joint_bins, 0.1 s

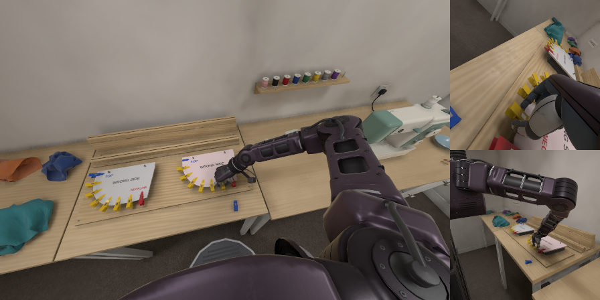R joints 76 41 -120 101 103 -23 -48, 389 -65 58, -1 1 -100, 0 100 1, 12, tips 13 23 105, 13 58 105, 5 37 56, -8 35 50, -18 34 45. Torso joints 767. Base. Head -12 53. Camera 124 -18 671, 58 -12 -80, -21 -98 0

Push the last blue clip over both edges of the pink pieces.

136 135 119 146 91 136 165 65 128 128 128 128 127 128 128 128 129 128 128 129 128 128 128 128 128 128 128 128 128
